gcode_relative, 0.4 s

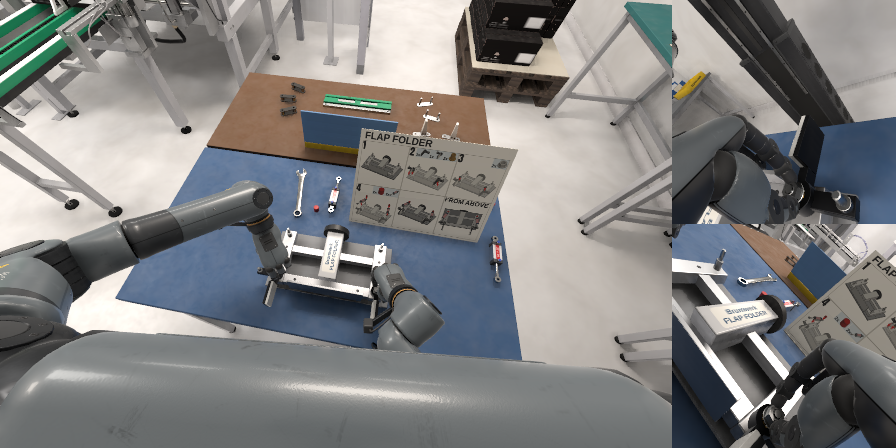R 327 -94 87, 5 1 -100, 97 23 5, 1, tips 14 34 122, 25 59 124, 6 45 63, -14 42 57. L 360 185 87, -5 -4 -100, 84 54 -6, 1, tips 15 -34 123, 25 -59 125, 6 -45 65, -13 -42 58. Base. Head 4 60. Camera 116 7 778, 50 3 -87, 7 -100 0

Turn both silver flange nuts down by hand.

T1 G91 G1 X-0.3 Y-0.2 Z0.4 A0.0 B-0.1 C-0.4 S0.0
T1 M100 (thumb) -2.4 -10.7 5.2
T1 M100 (index) 0.8 10.4 6.2
T2 G91 G1 X-0.1 Y0.6 Z0.0 A0.2 B-0.1 C-0.3 S0.0
T2 M100 (thumb) -2.9 9.1 5.0
T2 M100 (index) 1.0 -10.5 6.1
T2 M100 (middle) 0.0 0.2 -1.4
